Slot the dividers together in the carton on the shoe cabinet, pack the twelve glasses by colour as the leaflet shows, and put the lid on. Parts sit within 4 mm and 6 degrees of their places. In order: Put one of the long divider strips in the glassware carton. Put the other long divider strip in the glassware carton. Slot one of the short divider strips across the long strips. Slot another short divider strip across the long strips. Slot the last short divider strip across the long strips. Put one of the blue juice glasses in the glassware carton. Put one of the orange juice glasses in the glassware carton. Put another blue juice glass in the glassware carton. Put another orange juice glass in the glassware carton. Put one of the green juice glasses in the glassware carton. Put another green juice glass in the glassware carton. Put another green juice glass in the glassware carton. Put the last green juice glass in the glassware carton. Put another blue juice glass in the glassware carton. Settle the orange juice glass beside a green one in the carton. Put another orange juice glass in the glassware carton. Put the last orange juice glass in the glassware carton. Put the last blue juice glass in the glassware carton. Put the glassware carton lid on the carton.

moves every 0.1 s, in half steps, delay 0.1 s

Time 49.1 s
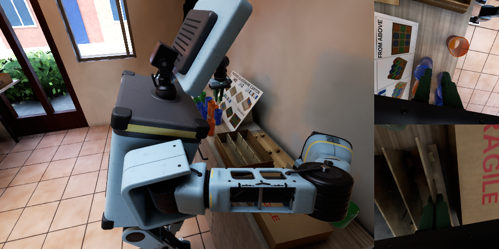C534 R615659373500600500403500475002e571587310 L545624491500600500402500482018e477584524

R494412515e495450506
R486408525500498500500e495450514
R482424533500490500500
R481448534498478501500
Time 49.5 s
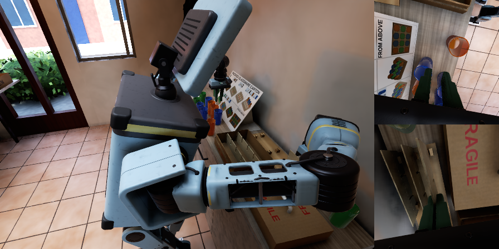C534 R613641376501600500404501473002e570577312 L545624491500600500402500482018e477584524

R482466533500470503500
R482476533501466502500
R481482534500464500500
R479486538499462498500
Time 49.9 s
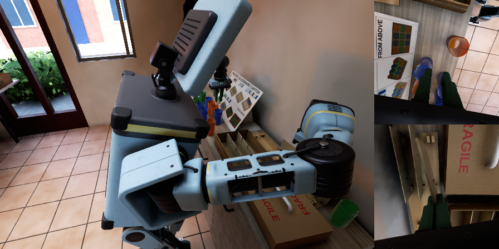C534 R609634383500600500412500452002e570575317 L545624491500600500402500482018e477584524

R478490541500464500500
R477494542500464500500e498494527
R476496545500464500500e497492532
R473496548500464500500
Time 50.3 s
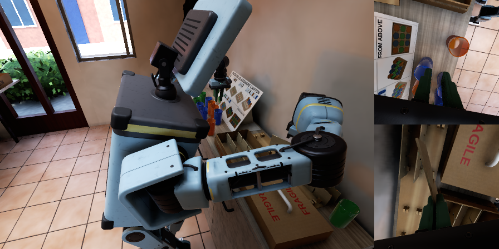C534 R604632392500600500429500430002e570574324 L545624491500600500402500482018e477585524

R473496550502464499500
R473498550502464499500
R473498548500464500500
R473498548500462500500
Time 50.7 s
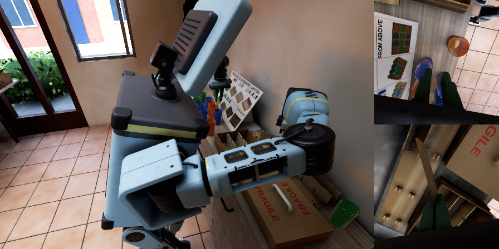C534 R598631403500600500451500413002e569575331 L545624491500600500402500482018e477584524

R474498549500462500500
R473498548500464500500e491498542
R473498548500464500500e488496541
R473496548500464500500
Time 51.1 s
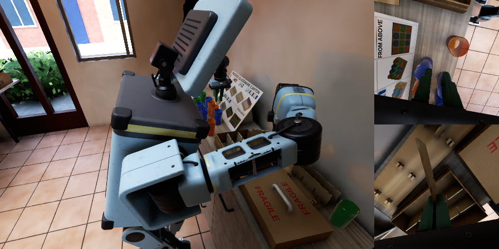C534 R592630413500600500477500403002e567575340 L545624491500600500402500482018e477584524

R474498549500464500500
R473498548502464499500
R475498544502468499500
R480498537500472500500
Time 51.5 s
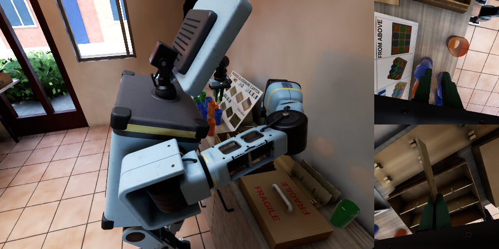C534 R586630423500600500504500400002e565576349 L545624491500600500402500482018e477584524

R485500526500480500500
R492500516500488500500
R498500507
hold
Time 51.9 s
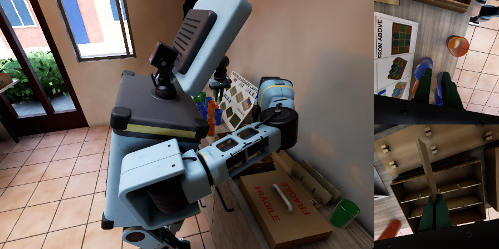C534 R583630429500600500517500402002e563577354 L545624491500600500402500482018e477584524

hold
R492504499500500497500
R483508498
R471514494501498494500e506490481
